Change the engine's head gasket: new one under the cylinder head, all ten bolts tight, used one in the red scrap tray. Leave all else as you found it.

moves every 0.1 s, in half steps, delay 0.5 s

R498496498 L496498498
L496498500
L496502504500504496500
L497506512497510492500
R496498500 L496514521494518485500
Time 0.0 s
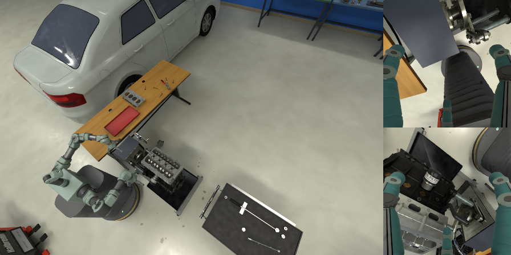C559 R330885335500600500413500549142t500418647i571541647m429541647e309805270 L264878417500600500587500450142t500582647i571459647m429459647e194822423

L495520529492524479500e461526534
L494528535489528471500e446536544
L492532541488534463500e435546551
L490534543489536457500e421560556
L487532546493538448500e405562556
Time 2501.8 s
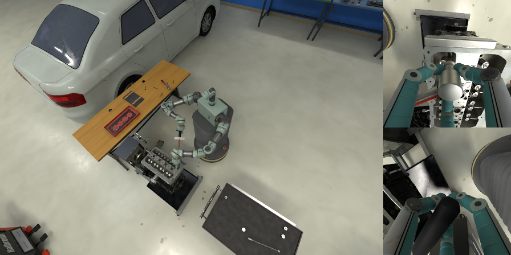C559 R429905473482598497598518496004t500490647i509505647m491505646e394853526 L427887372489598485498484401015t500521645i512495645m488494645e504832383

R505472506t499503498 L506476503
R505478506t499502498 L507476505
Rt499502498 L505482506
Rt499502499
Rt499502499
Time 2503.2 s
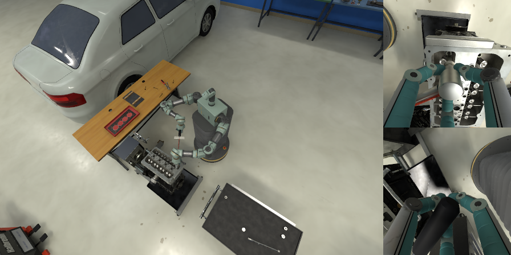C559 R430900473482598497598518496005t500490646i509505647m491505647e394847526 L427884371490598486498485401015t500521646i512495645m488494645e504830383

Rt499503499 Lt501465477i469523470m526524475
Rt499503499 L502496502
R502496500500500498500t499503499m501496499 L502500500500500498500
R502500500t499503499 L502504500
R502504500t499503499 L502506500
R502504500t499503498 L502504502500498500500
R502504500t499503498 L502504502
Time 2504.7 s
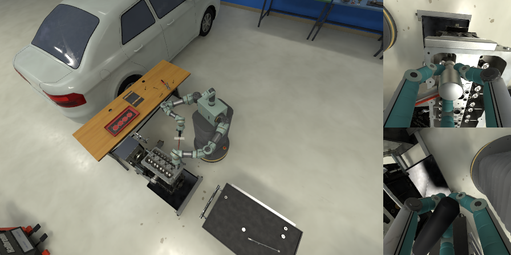C559 R429903473482598498598517497004t500490646i509505647m491505646e394850527 L427887371491599486498486401015t500521646i512495645m488494645e504831383

Rt499503499
R502496502t499503498m501496498
R512502501498504500500t499503498 L504496502498502502500
R524508498498508500500t499503498 L504496502498506502500
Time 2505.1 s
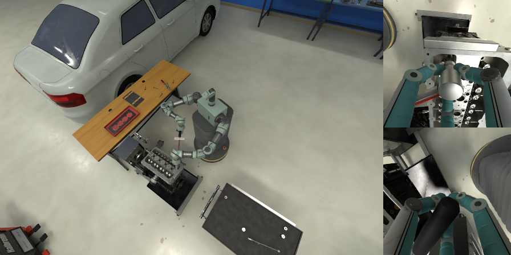C559 R429904473482598498598517497005t500490647i509505647m491505647e394852526 L427889371491599486498486401015t500521646i512495645m488494645e503833383

R540516496498512498500t499503499m501497499 L506496501498512504500
R552518493498514498500t499503499 L506496501498514504500
R558522494500514498500t499504499m500501501 L506496501498516502500
R560522494500514498500t499506498m499503501 L504496502498514500500
R560518494500514498500t499509497 L504496502498514500500
R562510494500514498500t499512496 L504496502498514500500
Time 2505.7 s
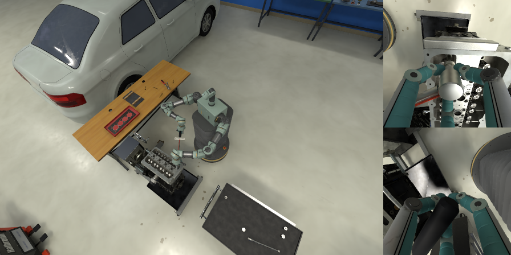C559 R431905472482598497598518494004t500489646i509505647m492503646e394853525 L427889371490598485496485401015t500521646i512495645m488495645e504833383

R562504494500512500500t499514495 L504496502498514500500
R562500494500512500500t499516494e521498448 L502496500500512500500
R564502493502510500500t499518493 L502496500500510500500
R566502493502510502500t499521493 L502496502500510500500t501465477i471526470m528521475
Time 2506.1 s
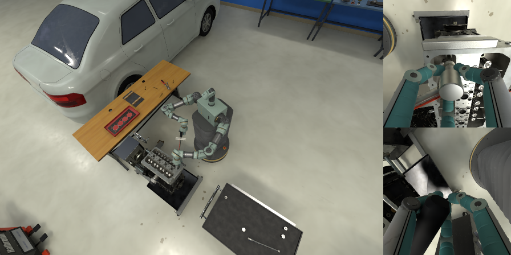C559 R438909471483599498598516486008t500483649i509505647m492504646e396854519 L428889371488598486488484402015t500521645i511494645m487495645e506834381

R564502493502508504500t499524492 L502496502498510500500
R564502493502508504500t498526491 L502496502500510500500
R554500494t498528489 L502496502500508500500
R546500497t498529488
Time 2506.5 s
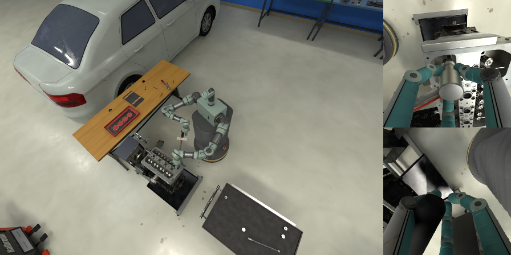C559 R443910469485599497597514478011t500480649i509505647m491505647e398854514 L428889371488598486481484403015t500520645i510493645m487496645e507834381

Rt498529488
Rt498528488
Rt498527489
Rt498526489 Li472527469m529520475
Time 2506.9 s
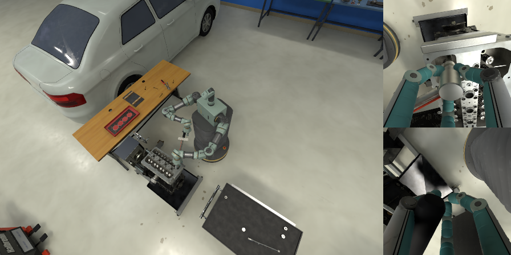C559 R449910468488599497596511473011t500481649i509505647m491505647e400854509 L428889371488598486476483404015t500520645i510493645m487496645e507834381

R513498505505494508500t498525489 L500496502500496502500
R483496512505486510500t498525489 L500496502500488502500
R454490517507478511500t498525489 L498494502502480502500
R440482518507476511500t498522490e480498554 L496492504502476502500
R454470517505480512500t498517492 L498488504502480502500
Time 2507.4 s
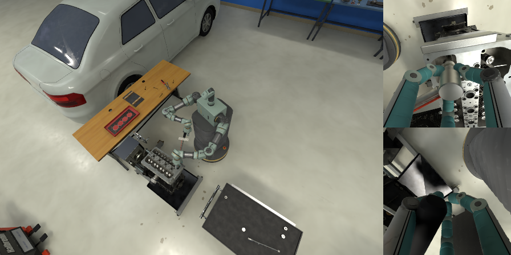C559 R449910468488599497596511473008t500485648i509505647m491505647e400854509 L428889371489598486476483404015t500521645i510494645m487496645e507834381

R477458512t498513493 L501480506500488500500
R499450510t498510495 L503474506
R507450509t498507495 L503474506
R495462509500496504500t498504496 L503476506500496500500
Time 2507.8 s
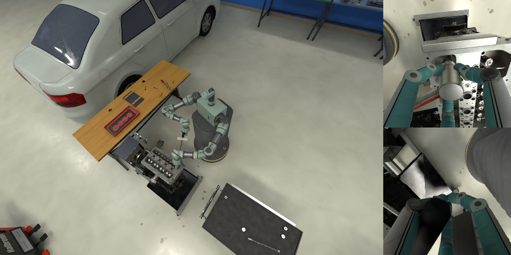C559 R441910470486599497598513483001t500496644i509506647m491506647e397855517 L428889371489598486485484402015t500521646i511495645m487495645e506834382

R475472509502492502500t499502497m501495499 L502478504500492502500
R455482509502488502500t499501498m502495498 L502486504500488502500
R443486508502486504500t499500499m502495498 L502490502500484502500
R438488506500484504500t499499500m502495499e489524551 L502492502500482502500
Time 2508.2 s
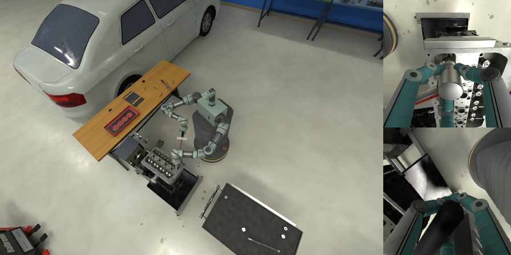C559 R438903472483599497598516488001t500500644i509508647m490509647e396849519 L428886371490598485490484402015t500521646i512495645m488494645e504832383

R436488503500482504500t499498501m502495499e491528549 L502492502500480504500
R446488502500484502500t499498501m503495499e494528541 L502492502500484504500
R458490500500488502500t499498500 L504494502500488502500
R468490501500492502500t499498500 L502494502500490502500
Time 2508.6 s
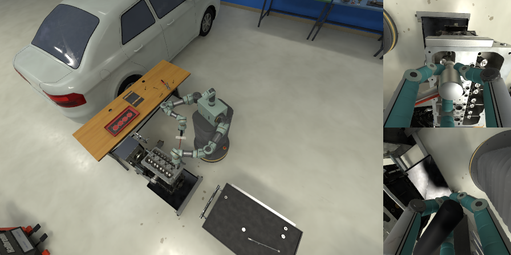C559 R433900473483598498598517493002t500498643i510507647m490507647e395847523 L427884372490598486495485401015t500521646i512495645m488494645e504830383

R474492501500492502500t499499500m503497498 L502496502500492502500
R480492500t499499500 L502496502500494502500
Rt499500500m502498498
R498494502498500502500t499501500
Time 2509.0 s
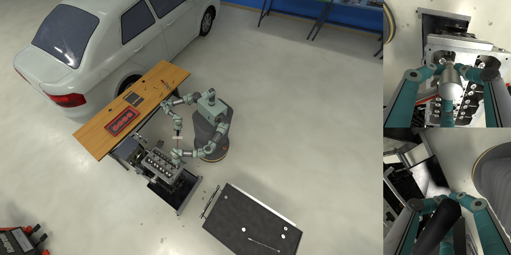C559 R421899473481598497598519504003t500493645i509506647m490504647e393851532 L427884372490598485506486401015t500521646i512495645m488494645e504829383

Rt499502500
R504494502t499502500
Rt499502500m500498500
Rt499502499m500498500
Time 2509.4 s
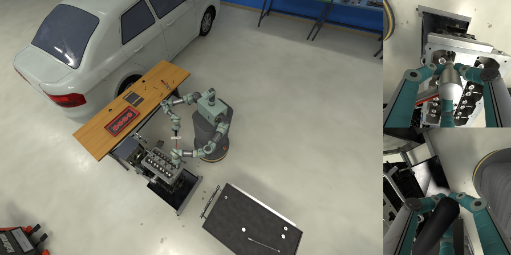C559 R417899473481598497598519508004t500490646i509505647m492504646e393852534 L427884372490598485510487401015t500521646i512495645m488494645e504829383

R502496502t499502499m500498500 L502496502500500498500
R502500500500500498500t499503499 L502502502
R502504500t499503499 L502506500
R500506500t499503499m500498499 L502508500500500498500
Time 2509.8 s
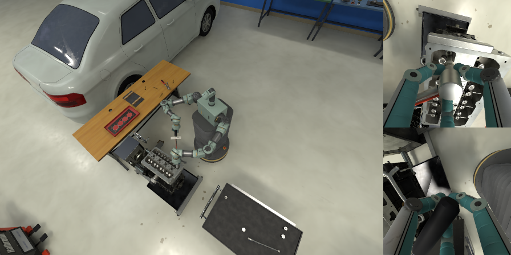C559 R417899473480598496598520508004t500489647i509505647m492505646e393852534 L427884372490598486510487401015t500521646i512495645m488494645e504829383

R502506500t499502498 L502504500t501465477i470524470m527522475
R502504500t499502498 L502504502
R502502500t499502499 L502504502
R502502500500500500500t499502499 L502504502
R502504500t499502499m499497500 L502504500
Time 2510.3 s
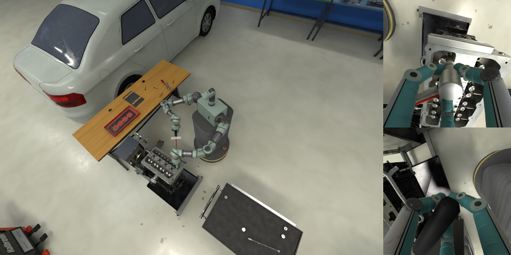C559 R417900473481598497598519508004t500490647i509505647m492506647e393853534 L427885371491599486510487401015t500521646i512495645m488494645e503830383

R502506500t499502499 L500506500
R502506500t499502499 L500506500
Rt499502499
Rt499502499
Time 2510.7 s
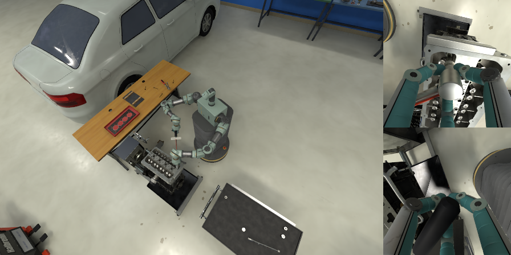C559 R417901472481598497598519508004t500490646i509505647m492506646e393854534 L427887371492599486510487401015t500521646i512495645m488494645e503831383

Rt499502499
Rt499502499
Rt499502500m500497500
R510500501500502500500t499502500 L504498502500502502500
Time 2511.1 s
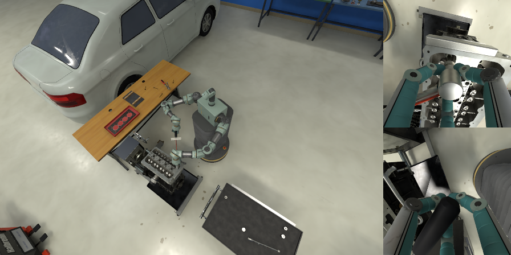C559 R417903472481598497598519508005t500490646i509505647m491505647e393856534 L427889371492599486510487401015t500521646i512495645m488494645e503832384

R524506501498508500500t499502499 L506498503498506502500
R544514501498512498500t499503499 L508498503498512504500e510500495
R562520502498518498500t499503499 L508498501496518504500
R572524500498518498500t499504498m500500499 L506496501498520502500
R578522498500518498500t499506497m500502500 L506496499498520500500
R578518498500518496500t499510496e514504446 L506496499498518500500
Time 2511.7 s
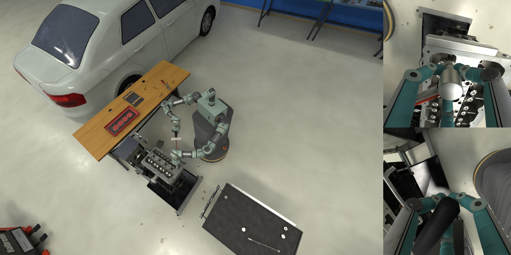C559 R418904472481598497598519507005t500489647i509505647m491505647e393856533 L427889371491599486509486401015t500521646i512495645m488494645e503832383

R580512498500516496500t499515495e516502444 L506496499498518500500
R582506499500516498500t499519494e516500442 L504496502498516500500
R584506497500514498500t499522492e518492438 L504496502498516498500
R588506497502514500500t499525491e519492432 L502496500498516500500
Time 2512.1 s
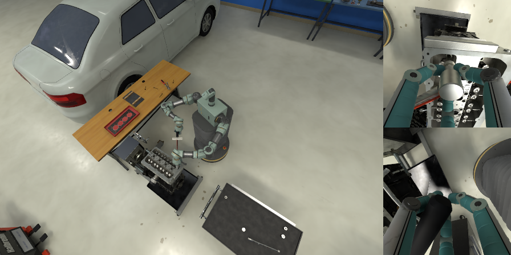C559 R426907472481598497598519496010t500481649i509505647m491503646e394856528 L427889371488598485499485401015t500521645i511494645m487495645e506832382

R588504495502512502500t498529490 L502496500498516500500
R584502495502512504500t498531489 L502496500500514500500i471527469
R580504494502510504500t498533487 L502496500500514500500
R504496500500500502500t498533487 L508494499500500500500
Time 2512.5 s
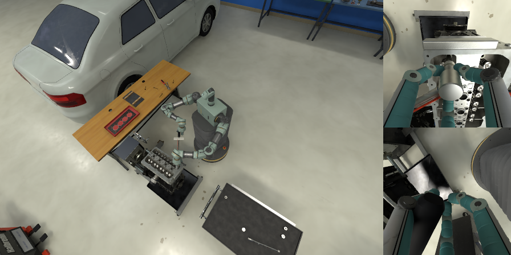C559 R433909471484599497598515486014t500476650i509505647m491504646e396856522 L428889371488598485490484402015t500521645i511493645m487496645e507832381

Rt498531487
Rt498529487
Rt498522489 Li472527470m530519475
Rt498517491 L508494499500500502500
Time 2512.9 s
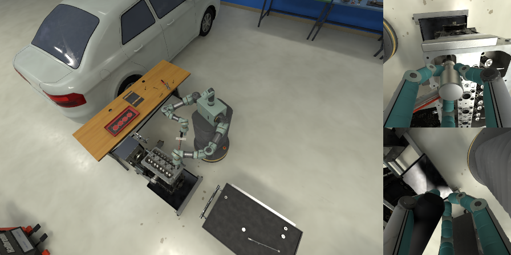C559 R441910470486599497597513480012t500478650i509505647m491504646e397856517 L428889371488598485483483403015t500521645i511493645m487496645e507833381

Rt498516492
R526494499503498506500t498515492
R516494502505494508500t498515493 L506496501500496502500
R493492509507484511500t498514493e498498502 L502498502500486504500i473528470
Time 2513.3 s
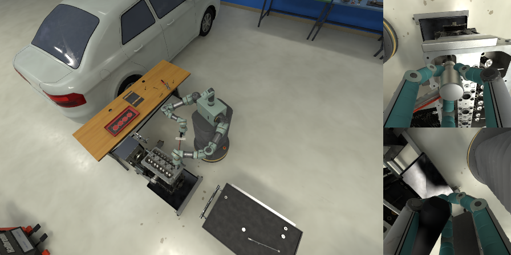C559 R437910470488599496597511480002t500494645i509505647m491505647e396857521 L428889371489598485484483403015t500521646i510494645m486496645e507833381

R467486515510474515500t498514494e494500521 L500498502503478506500
R447480516507472513500t498513494e490500539 L498496502502474504500
R445470514505476512500t498511495e490492539 L500492502502478502500
R465460512t498508496 L502486504502486500500
R487450509t498506496 L504478504
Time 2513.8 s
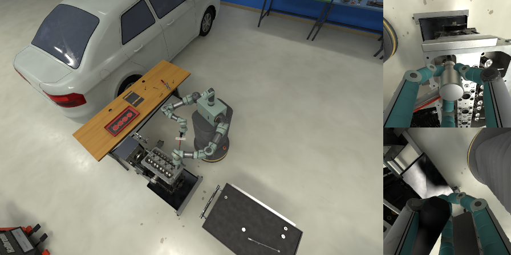C559 R436910470487599496598512482002t500494645i509506647m491505647e396857521 L428889371488598485486484402015t500521646i510494645m487495645e507833381

R503452506t499504497 L504470504500498500500
R507458505t499502497 L507470505
R509468505t499501498 L505476506
Rt499500499m501496499 L502482504
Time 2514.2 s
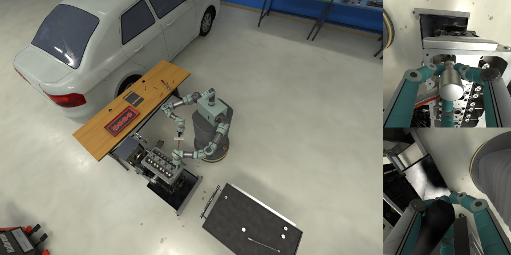C559 R429908472484599498599516496001t500498644i509507647m491507647e395857527 L427889371488598485498485401015t500521646i512495645m488494645e506832382

R504490504t499499500
R502494502t499499500m502496499 L502492502498502500500
Rt499499500m502496499
Rt499499500
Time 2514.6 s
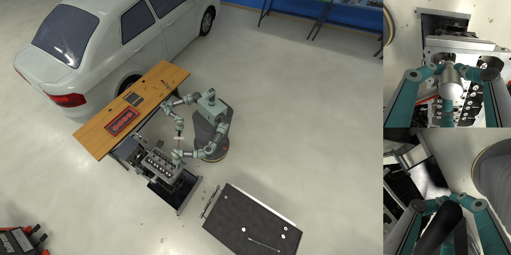C559 R427900473481598498598519499002t500497644i509507647m490508647e394849528 L428885371489598486501486401015t500521646i512496645m489494645e505829382

Rt499499500m502496498
Rt499500500
Rt499500500
Rt499500500m501496499 Li470525469m527521475
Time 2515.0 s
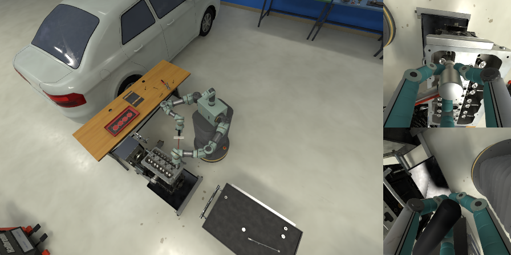C559 R427899474481598498598519499003t500494645i509506647m490506647e394848528 L427884371489598486501486401015t500521646i513496645m489494645e505829383

Rt499501500
Rt499501500
Rt499502500m500497500
Rt499502499 L502494502500500498500
R502494502500502498500t499502499m500497499
R504494500t499502499 L500496502500500496500
Rt499502499
Rt499503499
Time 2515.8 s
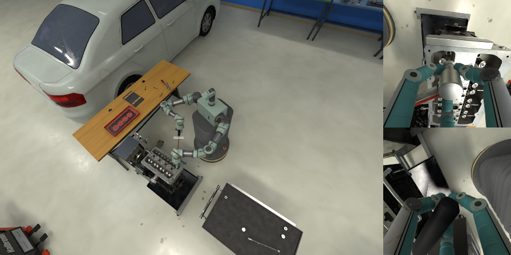C559 R427899473481598498598519499005t500489647i509505647m492505647e394848527 L428884371489598485500485401015t500521646i512495645m489494645e505829382

R502494502t499503499
Rt499503499
Rt499503499m500498500
R502496502t499503499
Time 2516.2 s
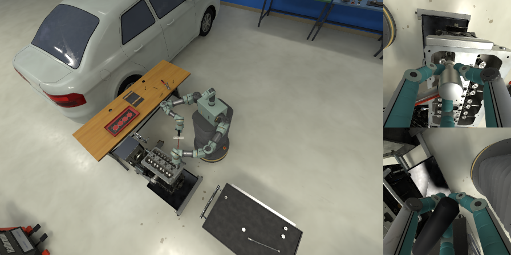C559 R427899473482598499598518498005t500489647i509505647m492505646e394848527 L427884371490598486500486401015t500521646i512495645m489494645e504829383

R500502502t499503499 L502498504
R500506502498500500500t499502498m500497499 L502502504498500502500t501465477m527522475
R500508502t499502498 L502504502
R500506500t499502498 L502504502
R502504500t499502499 L500504500
R502504500t499502499m499497500 L502504500
R502504500t499502500 L500504502
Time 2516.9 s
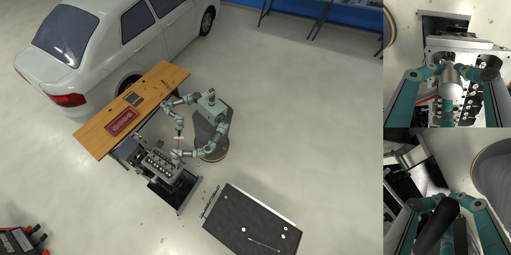C559 R427900473482598498598518498004t500490647i509505647m491506647e394849528 L427885371491599486500486401015t500521646i512495645m489494645e504829383

R500506500t499502500 L502504502
R500508500t499502499 L502506502
R500506500t499503499 L502506502t501465477i469524469m526522475
Rt499503499
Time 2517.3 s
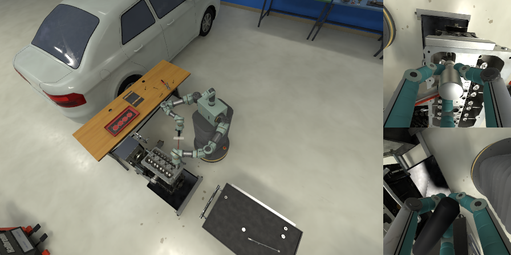C559 R427902473482598498598518498004t500490646i509505647m492505646e394851528 L427886371490598485500485401015t500521646i512495645m489494645e504830383

Rt499503499 L502498502
Rt499503498m500496499
Rt499502498
R502496502t499502499
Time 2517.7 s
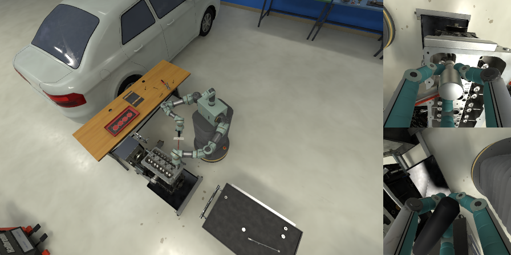C559 R427904473482598498598518499005t500490647i509505647m491505647e394853528 L427888371490598485500485401015t500521646i512495645m489494645e504831383

R512496501500504500500t499502499 L502496502500502500500
R536498500498510498500t499502499 L502496502498508498500
R542498500498512498500t499503499 L502496502498510498500
R508494501500502500500t499504499e500508498 L502494502500500500500
R476486504502492500500t499507498e498510518 L500490504500492502500
R471480507502490500500t499509496m501500500 L500484504500490502500
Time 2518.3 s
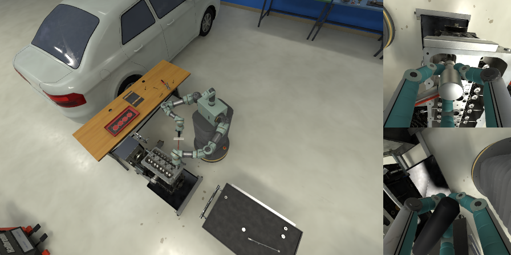C559 R427904473482598498598518498005t500490646i509505647m491505647e394853528 L427889371490598485500485401015t500521646i512495645m488494645e504832383

R486474505t499508496 L503476506
R499470506t499507497m500499500 L505470506
R497466506500498502500t499506497m501497499 L507466507500498502500
R483460508500494502500t499506498m501496499 L505462508500494502500
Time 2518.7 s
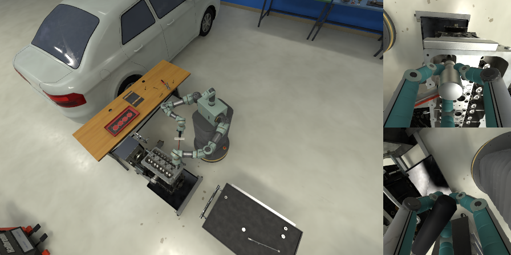C559 R430905472482598498598518494007t500485648i509505647m491502646e394852525 L427889371490598485497485401015t500521646i512495645m488495645e504832383

R464456506500488502500t499505498 L505458508500488502500
R448454505500484504500t499504498m502494498 L505458508502484502500
R436454503500482504500t499504498 L505460508502480502500
R426452500502480504500t499504498m502493498 L505462508502478502500
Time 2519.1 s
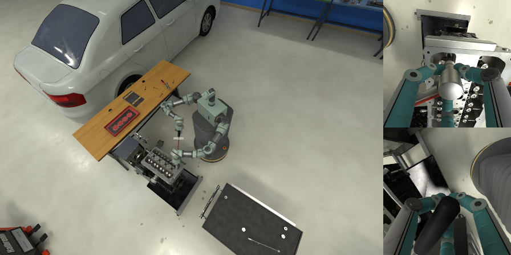C559 R426901473482598498598518499006t500490646i509505647m490507647e393850529 L427886371490598485501485401015t500521646i512495645m488494645e504830383

R415450495502476504500t499504498m502493498e497502528 L505464506500474504500
R406450490502474504500t499504498 L505462506502472504500
R398454483503470506500t499504498m502492498e499506512 L505468506503470506500
R389462473503468506500t499504498e500512502 L502476504502466504500t501465477m526523476
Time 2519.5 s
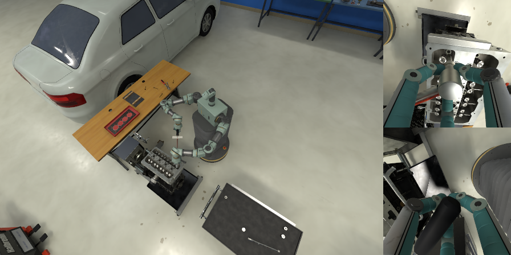C559 R421895474482598497598519505005t500491646i509505647m490508647e393847532 L427881372490598485506486401015t500521646i512495645m488494645e504827383

R384470464503466508500t499504498e503522486 L502488504503464506500
R383474456503466506500t499504498m503492497e505520467 L502492502503464506500
R386476450501466508500t499504498e507520451 L502494502503466506500
R396474447501468508500t499504498e510518441 L504494500502468504500
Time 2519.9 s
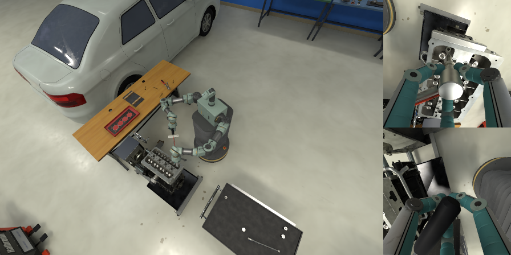C559 R407888473480598496596520519005t500491646i509505647m490507647e392846538 L428875373490598485521487403015t500521646i512495645m488494645e505823384

R414476451501472508500t499504497e513524436 L504494500502470504500
R438482462501478506500t499505498e512516442 L504494502502478504500
R459484472500486504500t499505498e510504459 L504494502502484502500
R472488481500490504500t499505498e507496469 L504494502500490502500
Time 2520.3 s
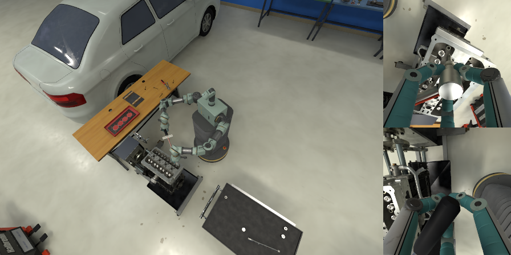C559 R384883466479597494589522540005t500490647i509505647m491506647e392849535 L428873373490598485543490410015t500521646i512495645m488494645e505819385

R480486484498494504500t499505498 L504494502500492500500
R489488491498496502500t499505498
Rt499505498
Rt499506498
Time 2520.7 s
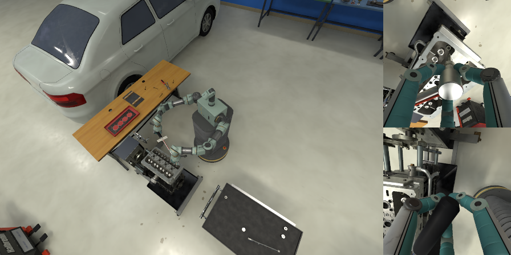C559 R370880458477597492581524554005t500489646i509505647m491505646e394851527 L427873373490598485556493418015t500521646i512495645m488494645e504818386

Rt499506497
Rt499506497
Rt499506497
Rt499505498m503493498
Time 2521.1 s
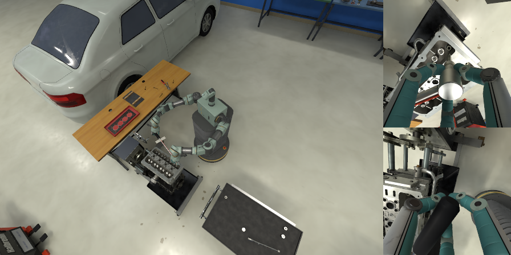C559 R365879455477597491577524558005t500489647i509505647m491505646e394850524 L427873373491598485561494421015t500521646i512495645m488494645e504818386

Rt499505498 B500501500
Rt499505498 L504494502 B500503501
Rt499506497m504492497 B500504501
Rt499506497 B500505502
Rt499506497 B500506502
Rt499506497 Lt501465477i468523469 B499508502
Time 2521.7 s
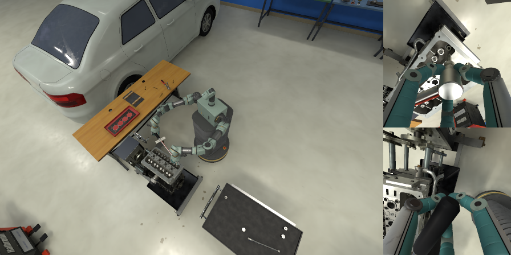C559 R365879455476597490577525558005t500490646i509505647m491505647e394850524 L427873373491598485561494421015t500521646i512495645m488494645e504818386

Rt499506497 B499508502
Rt499506497 B499509503
Rt499506497m504492497 B499509503
Rt499506498 B499510503
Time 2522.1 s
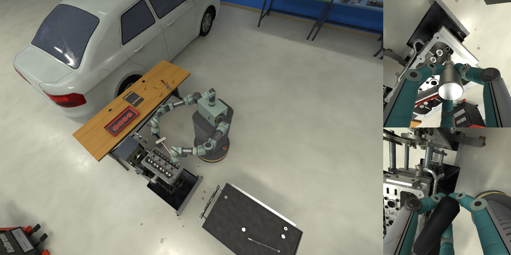C559 R366879453476597490577525559005t500490646i509505647m491505647e396850522 L429873372491598485561494421015t500521646i512495645m488494645e506818384

Rt499506498 B499510503
Rt499506498 B500511504
Rt499506497 B499512504
Rt499506497m505492497 B499512504
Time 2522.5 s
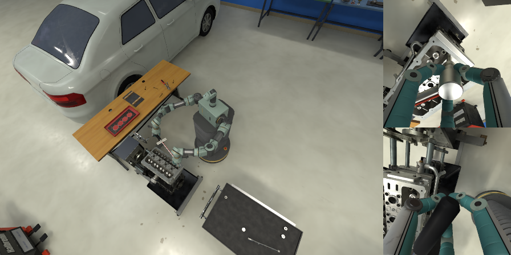C559 R369879450476597490577525559005t500490646i509505647m491505647e397850519 L432873369491598485561494421015t500521646i512495645m488494645e508818382

Rt499506497m505492497 B499512503
Rt499506497m505492496 B499511504
R502494504t499506497 B499512504
Rt499506497 B499511504
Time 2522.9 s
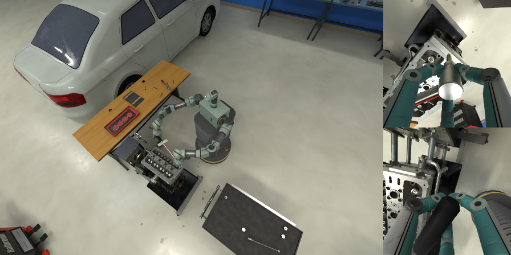C559 R372879446476597490576525560005t500490647i509505647m491505647e400850515 L436873365491598485562494422015t500521646i512495645m488494645e512818379

Rt499506497 B500511503
Rt499506497 B499510503
Rt499506497 B499511503
Rt499506497 B499510503
